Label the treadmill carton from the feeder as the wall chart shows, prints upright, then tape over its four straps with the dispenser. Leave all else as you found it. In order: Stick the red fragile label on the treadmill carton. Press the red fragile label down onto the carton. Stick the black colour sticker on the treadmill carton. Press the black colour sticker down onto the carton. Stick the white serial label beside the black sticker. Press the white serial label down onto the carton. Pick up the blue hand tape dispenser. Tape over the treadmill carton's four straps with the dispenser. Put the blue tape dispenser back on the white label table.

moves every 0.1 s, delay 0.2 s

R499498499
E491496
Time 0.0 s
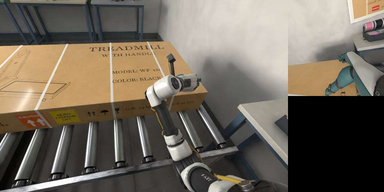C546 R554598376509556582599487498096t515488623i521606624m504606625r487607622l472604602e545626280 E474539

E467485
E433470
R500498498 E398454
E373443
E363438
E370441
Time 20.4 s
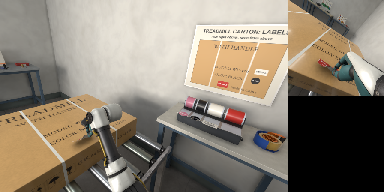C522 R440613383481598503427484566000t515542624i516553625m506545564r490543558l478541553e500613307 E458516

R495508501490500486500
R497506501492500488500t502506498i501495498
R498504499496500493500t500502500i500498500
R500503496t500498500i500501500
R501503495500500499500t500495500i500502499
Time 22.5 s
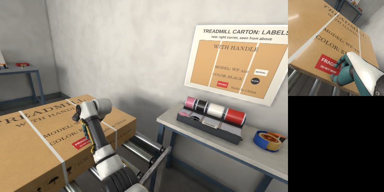C522 R439618383502599489426509567014t515528624i515570626m507543573r490541565l479540559e491602310 E458516

R500495504522498520500i501494499
R499497505523498522500
R499501504519498518500i501496499
R499507501511499511500
R499508500
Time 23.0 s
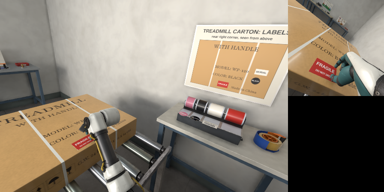C522 R438616386477596516427472562012t515528624i515567626m507543574r490540566l478539560e500616304 E458516

R497505500501500501500
R493504504
R488503508
R484503511t500496501
R482503511
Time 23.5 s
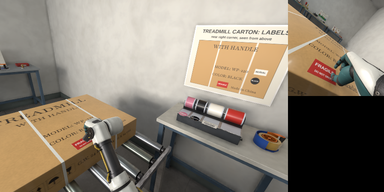C522 R436617388468591525430459558008t515531623i516565625m507543574r490540566l478539560e504621302 E458516

R484503509t499495502
R489503506t499494502
R492500500t499494502
R492494492t499494501
R489496486t500495501
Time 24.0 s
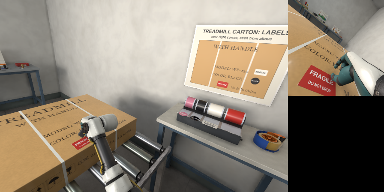C522 R430617393468591525429459558009t515530624i516565625m507543574r490540566l478539560e498615305 E458516

R487502483
R491506484t501500500
R497507488
R504506491t503498500
R510504490
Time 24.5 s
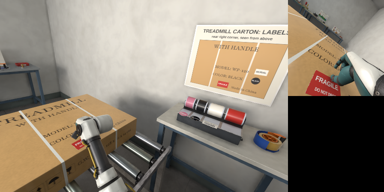C522 R426616388468591526430459558011t513528625i516565625m507543574r490540566l478539560e495616301 E458516

R515503487t503493501
R518502485t502491502
R516502487t501490502
R512502491t500489502
R504499492t499488502
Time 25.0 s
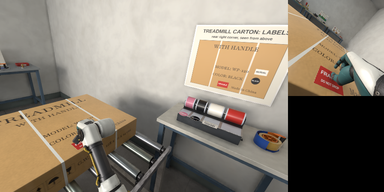C522 R430617384467591526430458558006t516533623i516565625m507543574r490540566l478539560e498621298 E458516

R497493489
R491494485t498488502
R488502483
R489507486t499496501
R492508492t500497501
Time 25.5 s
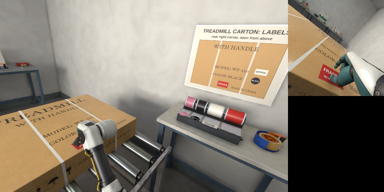C522 R431616378468591525430459558016t515523625i516565625m507543574r490540566l478539560e497623294 E458516

R491507500t502497501
R487507507t503496501
R483507511t504497501
R481506513t503497501
R484506511
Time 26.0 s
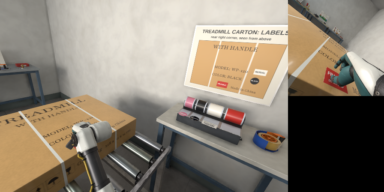C522 R427616378468591526430459558013t513526625i516565625m507543574r490540566l478539560e494623294 E458516

R489506507t502497500
R496496503501501501500
R503479500503503502500t500497500
R513462496506506506500t500498501
R526452491511510510500t499502500
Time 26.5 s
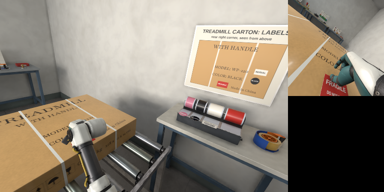C522 R421617382468591525429459558013t517527624i516565625m507543574r490540566l478539560e491618296 E458516

R536455488514513513500t498503500
R540457488515515515500t499503499
R532466491512512512500
R518481494507507507500t500501500
R505493498
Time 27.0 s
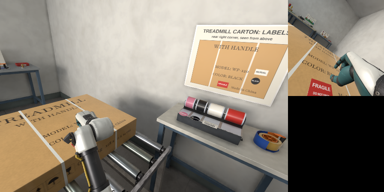C522 R433598379460580545447440560012t515527625i516565625m507543574r490540566l478539560e495624290 E458516

hold
hold
hold
B504497492
B511492479
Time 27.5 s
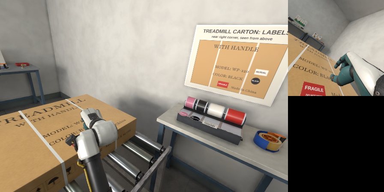C522 R437593378458574552455433559012t515528625i516565625m507543574r490540566l478539560e496627288 E458516

B519486463
B526480450
B531476438
B535472430
B537470424
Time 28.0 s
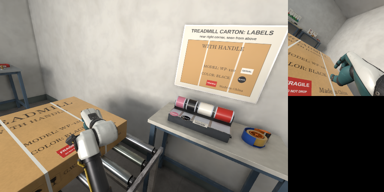C522 R437593379459574553455433559011t515528625i516565625m507543574r490540566l478539560e498627291 E458516

B538469424
B536471427
B533474433
B528478442
B522483455
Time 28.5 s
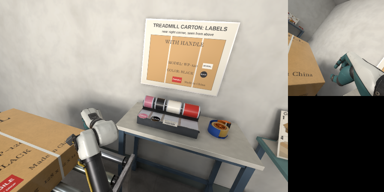C522 R438593378459574552455433559011t515528625i516565625m507543574r490540566l478539560e497627287 E458516

B514489471
B507495486
hold
hold
hold
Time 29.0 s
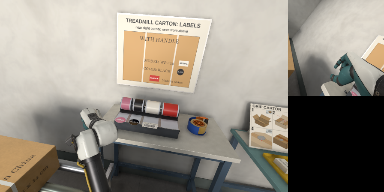C522 R437593377458574552455433559011t515528625i516565625m507543574r490540566l478539560e496627286 E458516

hold
hold
hold
hold
hold
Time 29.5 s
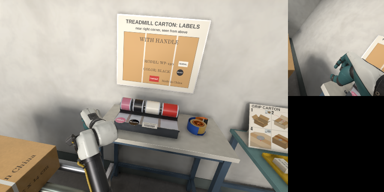C522 R437593378459574552455433559011t515528625i516565625m507543574r490540566l478539560e496627288 E458516

hold
hold
R519505508501511501500
R538511518501521503500
R551516522502527503500
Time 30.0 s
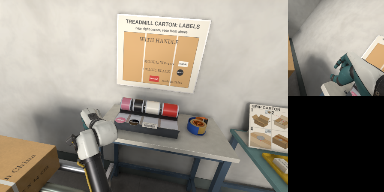C522 R438593379459574553455433559011t515528625i516565625m507543574r490540566l478539560e496627288 E458516

R551515521504526503500
R549515519505525502500
R547515518506523501500
R545513517507521500500
R544514516508520500500
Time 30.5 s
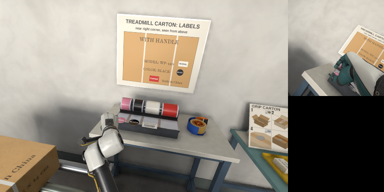C522 R461601389480570569484429568011t515528625i516565625m507543574r490540566l478539560e506633286 E458516

R542513514508519499500
R541513513509517499500
R540513512510516498500
R538512511510514498500
R525507507507509499500
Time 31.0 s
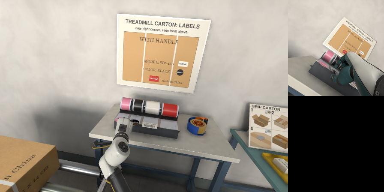C522 R482607397503561580504420560011t515528625i516565625m507543574r490540566l478539560e520636287 E458516

hold
R501498499501501500500
hold
hold
R506500506
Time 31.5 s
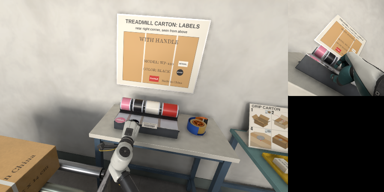C522 R491610400513554583508416553011t515528625i516565625m507543574r490540566l478539560e528637289 E458516

R511502513499501500500
R514502519
R511501519
R508499518
R505499517
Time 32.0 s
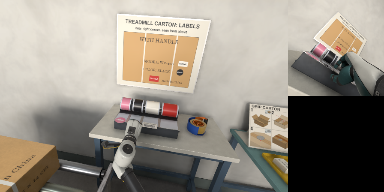C522 R495611405513555582509416554011t515528625i516565625m507543574r490540566l478539560e531635292 E458516

R503498513
R501498509
hold
R500497501
hold
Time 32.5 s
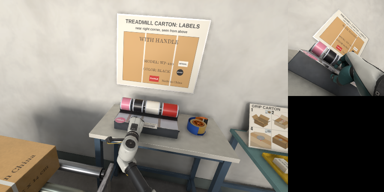C522 R497612412514555582509416554011t515528625i516565625m507543574r490540566l478539560e532632296 E458516

Rt500506500i500497501
hold
Rt500506500i500495500
Rt499505500i500493500
Rt500505500i501493500
Rt500505500i501494500
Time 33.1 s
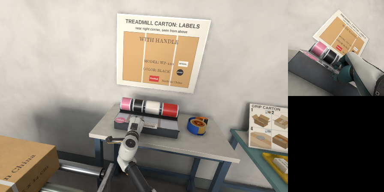C522 R497612412514555582509416554002t515535625i516560626m507543574r490540566l478539560e532632297 E458516

Rt500506499i501493499
hold
Rt500505498i501494498r500500499l501500499
Rt500507497i501492497m500500497r500500497l501500497
hold
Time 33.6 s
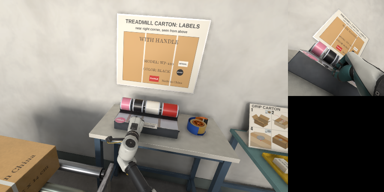C522 R497612412513555583509416554000t515540625i516554626m507543574r490540566l478539560e532632297 E458516

Rm500500497r500500497l501500497
Rm500500497r500500497l501500497
Rm500500497
R499497498498500497500m500500497r500500497l500500498
R499497498496500494500m500500497r500501498l500501498
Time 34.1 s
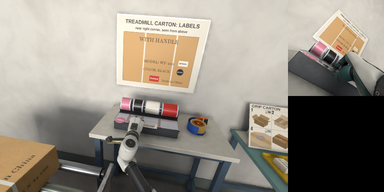C522 R497612412514555583509416554000t515541624i516553625m507544569r490540561l479539555e532632297 E458516

R498496498495500492500m500500497r500501498
R498496498494500491500t501506499m500501498
R498495498495500492500m500501498r500501499l500501499
R498494498495500493500
R498494498496500493500
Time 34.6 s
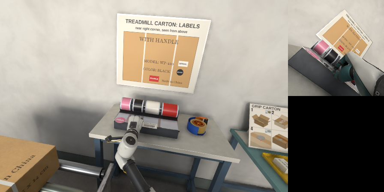C522 R496611412519559578500420560000t515541624i516553625m507544565r490540559l479540553e530631298 E458516

R498493498496501494500r499501499
R498492498497501495500
R498491498
R498489498499500499500
R497488497499500501500t500509497r500501500
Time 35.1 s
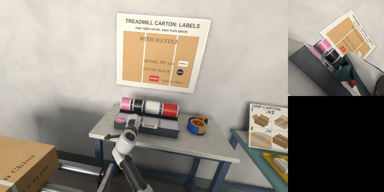C522 R496610412526562574493425565000t515540625i517552625m507545564r490542558l478541552e526630299 E458516

R496484498499500505500
R495480497500500510500
R494475493500499514500t501512496i501496499
R493470488501497515500
R491464479500495512500t503515496i501496499
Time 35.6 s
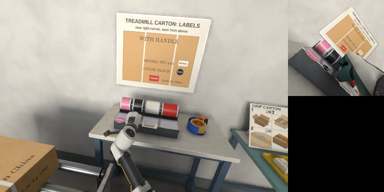C522 R495607412520567572501426568000t513534626i517548624m507545564r490542558l478541552e524628300 E458516

R492465471498493508500t499510497i501494498
R492471468496490505500t500507498
R493473467496488502500
R495480476497491501500
hold
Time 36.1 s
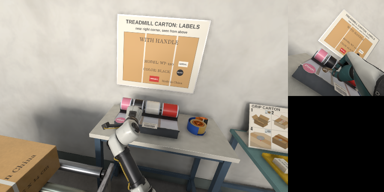C522 R491594403503569572503428569000t515540625i517550625m507545564r490542558l478541552e524629301 E458516

hold
hold
R500498498
R490502497498495500500t499507498i501492497
R472511495495486500500
R455517492492478500500
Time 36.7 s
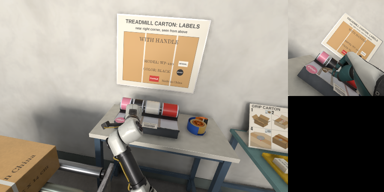C522 R489591398498571570499430571000t515539625i517550625m507545564r490542558l478541552e524629300 E458516

R447519489492474500500
R446515485494473501500
R447511481495473502500
R447507478497473504500
R448503475498474505500
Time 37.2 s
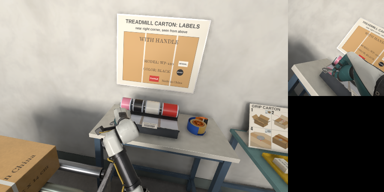C522 R467599394475578557473437573000t514539625i517550625m507545564r490542558l478541552e517629298 E458516

R448501472500474506500
R450497470501474506500
R460495474501479506500
R478495484501488504500
hold
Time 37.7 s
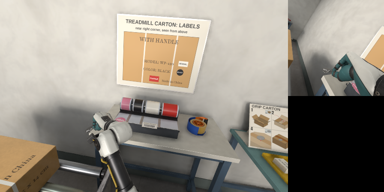C522 R444601383451576542451436560000t514539625i517550625m507545564r490542558l478541552e512629296 E458516

hold
hold
hold
B500500501
B501498508
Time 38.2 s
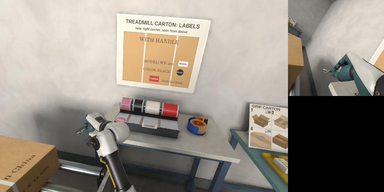C522 R438600379444574537448434554000t514539625i517550625m507545564r490542558l478541552e511629295 E458516

B504493521
B507488537
B510484551
B512481563
B513478571
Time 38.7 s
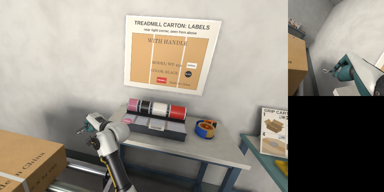C522 R438600380444574537448434554000t514539625i517550625m507545564r490542558l478541552e512629295 E458516

B514477576
B514478575
B514479573
B512480565
B510483555
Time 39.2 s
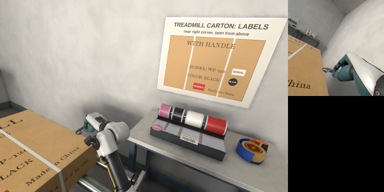C522 R438600379444574537448434554000t514539625i517550625m507545564r490542558l478541552e512629294 E458516

B507487542
B505492527
B502497512
R500498498
hold
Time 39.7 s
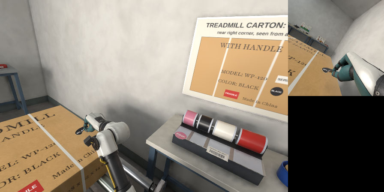C522 R438600379444574537448434554000t514539625i517550625m507545564r490542558l478541552e511629294 E458516

hold
hold
hold
hold
hold
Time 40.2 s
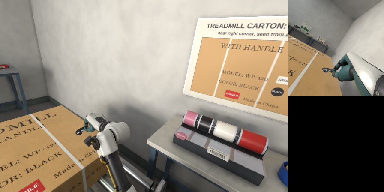C522 R438600379444574537448434554000t514539625i517550625m507545564r490542558l478541552e511629295 E458516

R496509500496499497500
R493520501492498494500
R490527503490498491500
R491525503490498490500
R493521503491499489500
R494517502491499488500
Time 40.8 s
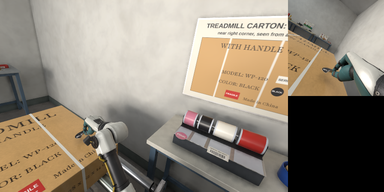C522 R436607380448580530443442558000t514539625i517550625m507545564r490542558l478541552e509628296 E458516

R495512502491500487500
R495508501490500485500
R496504502489500484500
R496502501489500483500
R496502501489500483500
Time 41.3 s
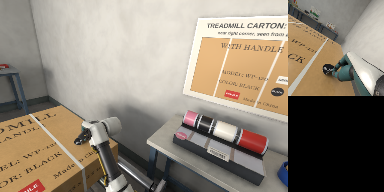C522 R434616381465592516433464565000t513539625i517550625m507545564r490542558l478541552e501621300 E458516

R496502500489500483500
R496502500489500484500
R496503500489500484500
R496505500491500487500t503507498
R497506500494500490500t502506498i501495498
